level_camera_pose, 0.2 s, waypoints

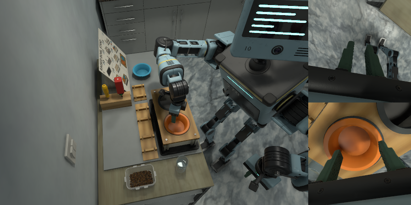R 97 850 537, 1 100 -1, 34 1 94, 68. L 371 806 205, 0 100 0, -52 0 85, 22. Base. Camera 1858, -1 81 59, 100 2 0
R524713384501600499534501594068 L593702301500600500448500585022 B500500500

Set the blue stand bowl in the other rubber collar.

R519712396501600500534500594056
